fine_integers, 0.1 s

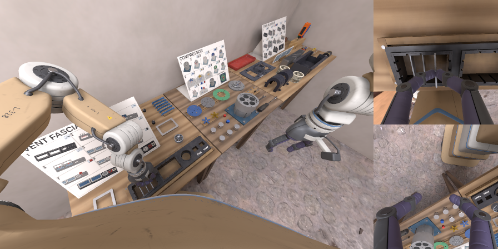R 293 -302 252, 0 0 -100, -9 100 0, 50, tips 0 -34 146, 0 33 147. L 193 178 58, -7 -4 -100, 67 -74 -2, 0, tips 0 7 145, 0 -7 145. Base. Camera 89 4 647, 58 5 -81, 8 -100 0
29300,-30233,25206,1432,-31372,19,4990,0,-3364,14605,0,3285,14654,19268,17830,5838,29124,11314,-1326,0,0,710,14464,0,-656,14524,0,0,0

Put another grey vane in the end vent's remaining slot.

29302,-30231,25204,1432,-31376,41,4978,0,-3387,14567,0,3253,14612,19266,17853,5287,29124,11314,-1319,0,0,10,14114,0,344,14074,-16,8,5
